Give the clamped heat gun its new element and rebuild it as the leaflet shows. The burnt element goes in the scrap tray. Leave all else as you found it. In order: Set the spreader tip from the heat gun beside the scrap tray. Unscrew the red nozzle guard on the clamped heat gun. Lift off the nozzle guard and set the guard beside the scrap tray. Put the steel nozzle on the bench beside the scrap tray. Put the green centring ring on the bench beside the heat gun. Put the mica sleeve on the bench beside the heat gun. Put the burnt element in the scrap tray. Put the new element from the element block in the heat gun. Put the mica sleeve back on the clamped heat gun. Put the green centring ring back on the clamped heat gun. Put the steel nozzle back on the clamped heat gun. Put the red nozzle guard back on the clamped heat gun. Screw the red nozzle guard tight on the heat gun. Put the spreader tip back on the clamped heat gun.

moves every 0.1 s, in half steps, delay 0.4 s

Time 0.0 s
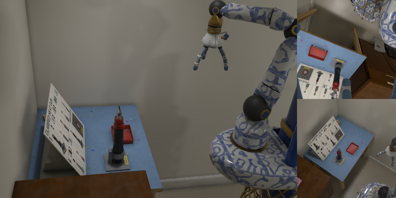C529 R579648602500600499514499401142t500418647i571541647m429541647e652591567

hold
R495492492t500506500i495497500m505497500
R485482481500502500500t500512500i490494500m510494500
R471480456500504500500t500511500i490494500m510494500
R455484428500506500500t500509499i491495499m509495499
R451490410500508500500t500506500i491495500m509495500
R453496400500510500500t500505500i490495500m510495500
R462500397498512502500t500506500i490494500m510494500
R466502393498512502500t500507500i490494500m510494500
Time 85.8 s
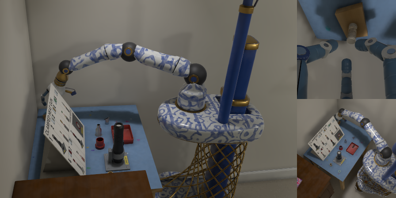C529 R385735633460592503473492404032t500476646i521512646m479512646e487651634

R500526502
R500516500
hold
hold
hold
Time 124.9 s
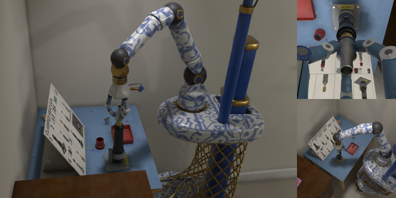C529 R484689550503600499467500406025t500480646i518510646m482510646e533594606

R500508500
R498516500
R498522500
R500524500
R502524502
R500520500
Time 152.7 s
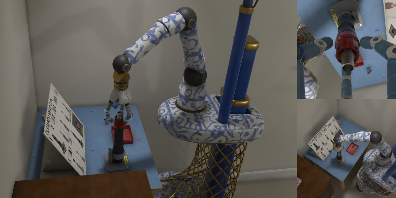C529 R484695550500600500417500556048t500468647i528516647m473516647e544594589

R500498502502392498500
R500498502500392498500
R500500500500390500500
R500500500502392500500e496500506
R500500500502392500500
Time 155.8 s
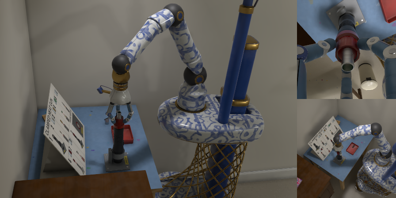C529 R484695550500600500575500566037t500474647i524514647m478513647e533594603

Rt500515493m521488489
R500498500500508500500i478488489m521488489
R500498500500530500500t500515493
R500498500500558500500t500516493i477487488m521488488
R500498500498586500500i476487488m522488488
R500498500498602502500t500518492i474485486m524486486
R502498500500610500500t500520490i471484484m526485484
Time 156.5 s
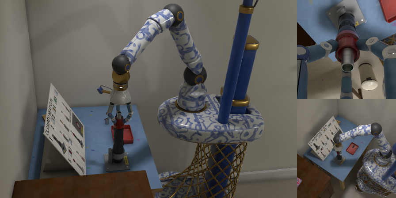C529 R484695550500600500577500564032t500477646i522513647m480512646e533594603

R502498500500610500500
R502498500498610500500t500521490i472485484
R502498500498610500500
R502498498498610500500
R502498498500608500500
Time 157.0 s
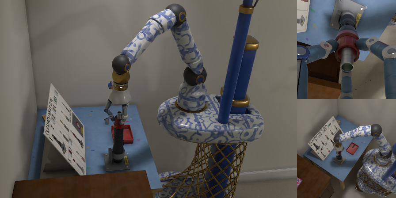C529 R483695550500600500600500493032t500476646i522512647m480511646e535594600

R504498498500608500500
R504498498498608500500
R504498498498610500500
R504498496498608500500i474484484m527488484
R502498496498608500500
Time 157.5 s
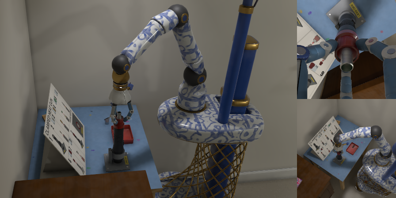C529 R483695550500600500547500412032t500476646i522512646m480510646e537594597

R502496496498610500500
R502498496498610500500
R502498496498608500500e515500483
R502496494500608502500
R502496494500610502500
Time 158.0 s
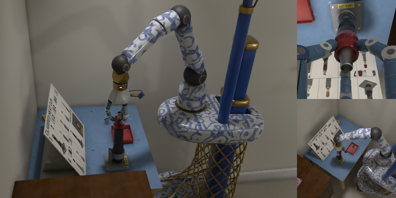C529 R483695550500600500451500413031t500476646i521512646m479510646e539593595

R502498494498608500500i475484485m529488484
R502498496498610500500
R500496496498608502500
R500496496498608502500
R500498496498608500500m528485483
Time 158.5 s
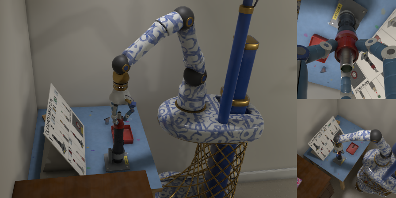C529 R483695550500600500400500494032t500476646i521512646m479511647e542594591

R500498496500610500500
R500496496500610500500
R500496496498610502500
R500498498498608502500
R500498498500608500500
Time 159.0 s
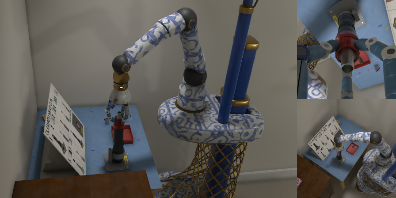C529 R484695550500600500441500581032t500477646i522512647m480513647e545594588

R500496498500610500500
R500496498498602502500i470487484m525482484e518506477
R500496500498584502500
R500496502500560500500i466493483m520478485
R500496502500532498500
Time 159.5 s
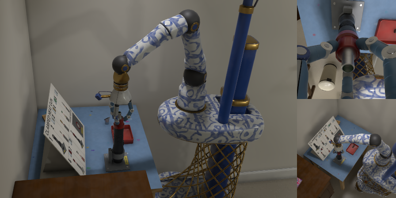C529 R484696550500600500536500593032t500477646i524511647m482514646e547595584

Ri464496483m518476485
R500496502500502500500
Ri463498483m517475485
Rt500512495i476495491m513487492
Rt500502499i496499499m502497499
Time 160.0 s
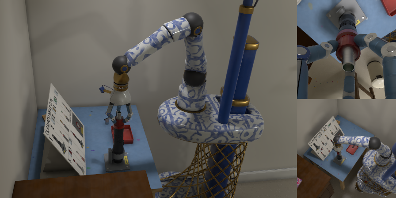C529 R484696549500600500585500553032t500478646i527506647m486516646e550596579

Rt500499500i501500500m499500500
Rt500499500i501501500m499500500
Rt500499500i501502500m499500500
Rt500499500
Rm499500499
Rt500500499i501500500
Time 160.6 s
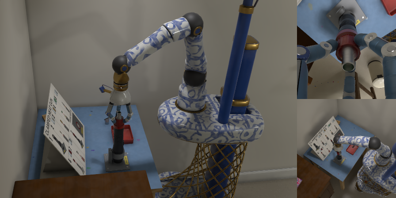C529 R484695550500600500585500553035t500476646i528506647m484517647e550596580

Rt500500499i500500499
R500498500
R500490500
R500472502
R500456502
R500442502
R500440504500498500500t500500501i497503501m496498501
R497448514500490500500i496504501m495497501
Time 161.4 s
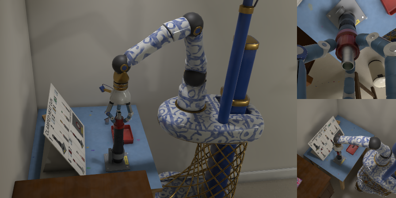C529 R484694550500600500585500552038t500474646i529508646m482518646e551596580

R491462533502478500500t500499501i496504500m495497501
R481484563502460500500m497498500
R473504588502444498500i498502500
R470520600502430498500i499501500m499499500
R470532600500420500500i499501500
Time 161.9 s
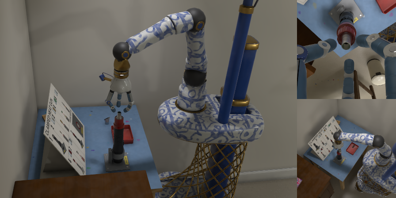C529 R483681551500600499584501555038t500474646i527510647m480516646e553593586

R472540600500410500500
R472546600502404500500
R473550596502400500500
R473552592502398500500e463508507
R475556588502396500500
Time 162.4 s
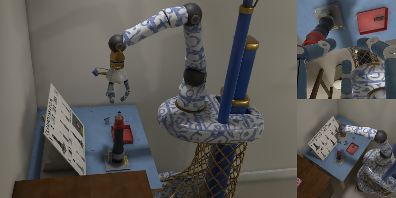C529 R477683573500600499544501590038t500473647i524513647m477514647e550590595

R476562586502396500500
R476566584502396500500
R476570582500396502500
R478578577500400502500
R481584573502406500500
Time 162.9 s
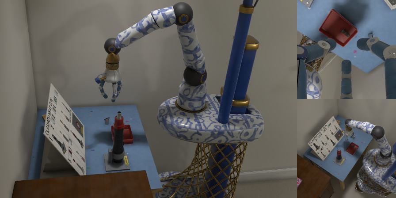C529 R470696598501600500456501590038t500473647i524514647m476513647e540592599

R483590563502414500500
R484592551500424502500
R489588535500438502500
R494576522500456502500
R497558510500474500500
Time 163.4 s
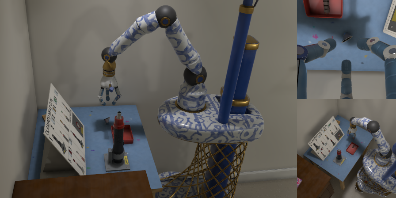C529 R465716619501600500402501521038t500473647i524514647m476513647e523599607

R500536502500488500500
R500516498
R500504500500498502500
hold
R500498500
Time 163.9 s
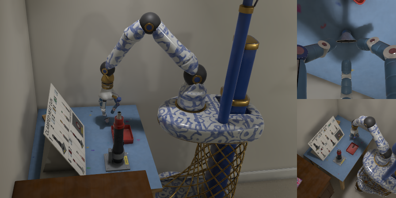C529 R462737628501600499404500472038t500473647i524514647m476513647e509609615

R500502500
R500514500502502500500
R500528500
R500538500500502500500
R498542502
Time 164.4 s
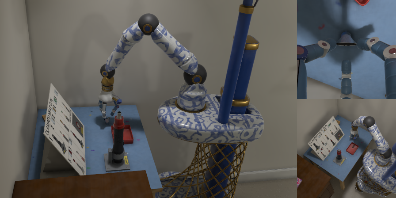C529 R462740627500600499405500470038t500473647i524514647m476513647e508610616

R500538500
R500528500
R500514500
hold
hold
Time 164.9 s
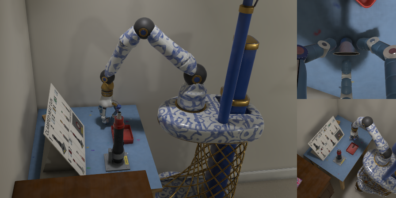C529 R462748628500600500404500471038t500473647i524514647m476513647e504615616

Rt500502500i498499500m502499500
Rt500505500i495497500m505498500
Rt500505500
Rt500505500i495497500m505497500
Rt500505500i495497500m504497500
Rt500505500i495497500m504497500
Rt500505500i495497500m505497500
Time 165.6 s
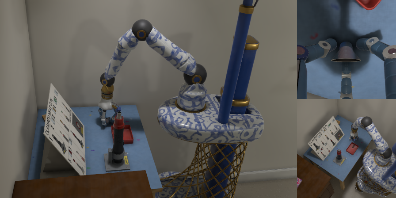C529 R462751628500600500404500471035t500475647i522513647m478513647e502618617

Rt500505500i495497500m505497500
Rt500501499i498499499m501499499
Rt500506497i491495495m508496496
Rt500513493i483490489m516491490
Rt500518490i478487485m522488486
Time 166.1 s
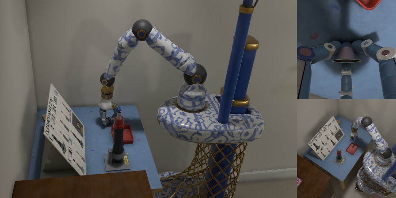C529 R462751628500600500404500471020t500482647i516509647m484509647e502618617

Ri479487486
R500484500t500517491i480487487
R502462498500498500500t500516492
R502434494500492500500t500515493i482487489m519490488
R505410486500486500500t500511495i487490492m515492492
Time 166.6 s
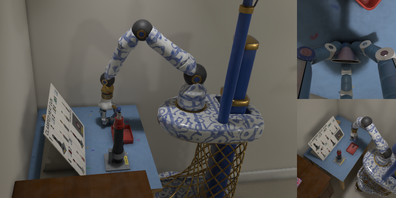C529 R462751628500600500404500471016t500484646i513508646m486508646e502618617

R508398477500482498500t500513494i485489491m517491491
R511396467500478498500t500515493i482488489m519490489
R513398455500474498500t500517491i480487487m521489487
R516402445500474498500
R517406435500472498500
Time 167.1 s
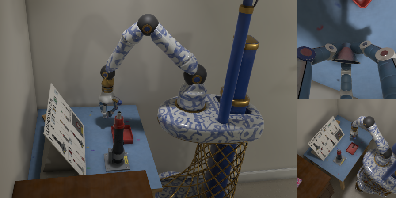C529 R462738626499600500406499466016t500484646i513508646m486508646e509609616

R519412431500470498500t500516492
R522418425500468498500
R522422419500468500500
R522428413500468498500
R525432410500468498500
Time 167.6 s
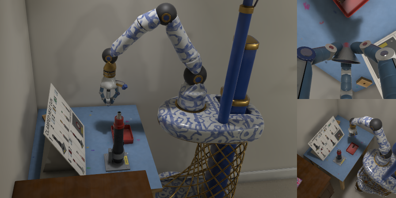C529 R466712614499600500416499445015t500484646i513508646m486507646e528595612

R525436408500468498500
R527442406498470500500i481486487m521490487
R527450404498472500500
R528454400500472498500
R528462398500476498500
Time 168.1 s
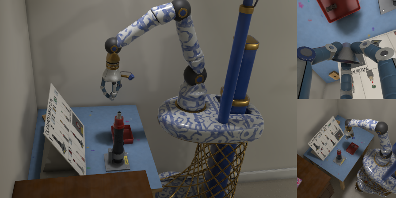C529 R472692592499600500435500424015t500484646i513508646m486507646e541590609

R528472398498478500500
R525490412498482500500
R519506427498488500500
R512520453500492500500
R506526478e495506482
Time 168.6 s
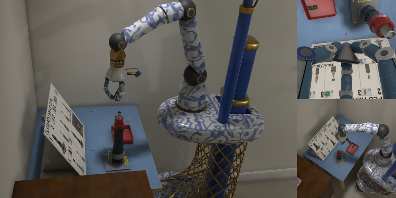C529 R479679566500600501457500410015t500484646i514508646m487508646e545589605

R502522494498498500500
hold
hold
hold
R500500500500492500500
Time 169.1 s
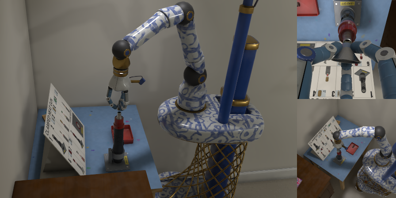C529 R483681550500600501467501406015t500484646i514508646m487508646e543591599

R500502502500484500500
R500504502500480500500
R500504500500482500500
R500506500502488500500
R500508500
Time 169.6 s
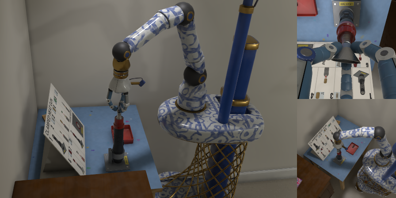C529 R483682550500600500469500405015t500484646i514508646m487508646e543591599

R500508500500500500500
R500508500
hold
R500504500
hold
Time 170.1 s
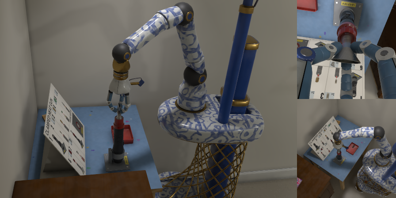C529 R483684550500600500482500402015t500484646i514508646m487508646e542591599

hold
R500508500500498502500t500517491i481486487m520490488
R500514500500496504500
R500516500500496504500
R500516500
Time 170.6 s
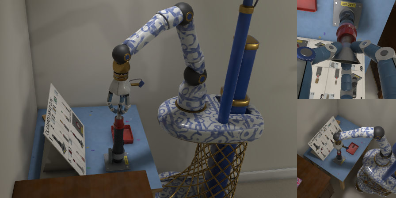C529 R483684550500600500481500402015t500484646i514508646m487508646e542591598

R500518500
R500518500
hold
Ri479488487m518489489
R500504500
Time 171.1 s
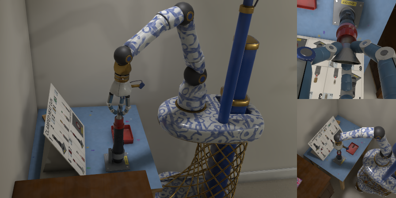C529 R483686550497600500483499401015t500484646i514507646m487508645e542591599

R500498500
R500498500
R500496500
hold
hold
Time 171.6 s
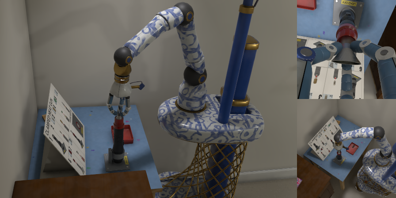C529 R483687550497600500483499401015t500484646i515507646m487508645e542591598

Rt500513494i483491491m514491492
Rt500504498i494497497m505497497
Rt500499500i501500500m499500500
Rt500499500i501500500m499501500
Rt500498500i501500500m499501500
Rt500498500i502501500m499501500
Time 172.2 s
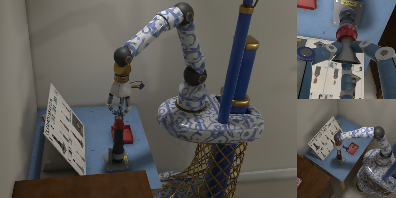C529 R483687550497600500483500401016t500484646i515507646m487508646e542591598

Rt500494500i505503500m495503500
Rt500489500i510506499m490506500
Rt500484500i513509499m486508500
Rt500482500i515510500m484509500
Rt500483500i515509500m484509500
hold
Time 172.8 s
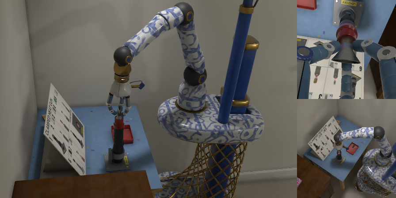C529 R483686550497600500483499401023t500480646i518509647m484510646e542591599

hold
hold
Ri501501500
hold
R500498500
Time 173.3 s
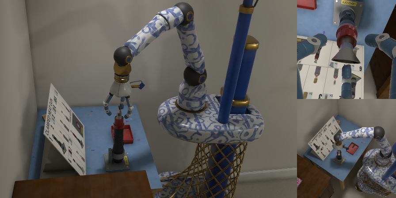C529 R483686550497600500483499401070t500456646i537521646m463521646e542591599

R500494500
R500488500
R500476500
R500462500
R502448502
R508438503
